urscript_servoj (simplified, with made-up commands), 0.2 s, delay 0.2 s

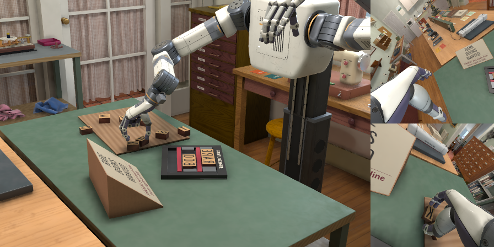R joints 55 34 -74 96 25 -90 91, 593 -182 62, -1 0 -100, 84 -54 -1, 52, tips 15 13 125, 24 80 125, 6 80 125, -10 40 66, -21 39 59. L joints 115 70 -72 108 88 -98 37, 478 346 500, 0 0 -100, -100 0 0, 96, tips 15 12 123, 21 -106 124, 4 -106 125, -13 -107 122, -28 -104 102. Torso joints 798. Base. Camera 1408 1172 744, -56 -74 -37, -80 60 1
right: servoj([0.9621, 0.5918, -1.2837, 1.6697, 0.4296, -1.5623, 1.5963])
right: rq_move(118)
right: set_thumb([0.015, 0.013, 0.125])
right: set_index([0.024, 0.080, 0.125])
right: set_middle([0.006, 0.080, 0.125])
right: set_ring([-0.010, 0.040, 0.066])
right: set_little([-0.021, 0.039, 0.059])
left: servoj([2.0064, 1.2225, -1.2492, 1.8886, 1.5414, -1.7102, 0.6539])
left: rq_move(0)
left: set_thumb([0.015, 0.012, 0.123])
left: set_index([0.021, -0.106, 0.124])
left: set_middle([0.004, -0.106, 0.125])
left: set_ring([-0.013, -0.107, 0.122])
left: set_little([-0.028, -0.104, 0.102])
set_torso([0.798])
set_base([0.000, 0.000, 0.0000])

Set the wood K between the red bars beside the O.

right: servoj([0.9588, 0.6182, -1.2732, 1.6419, 0.4347, -1.5138, 1.5620])
right: rq_move(117)
right: set_thumb([0.014, 0.013, 0.125])
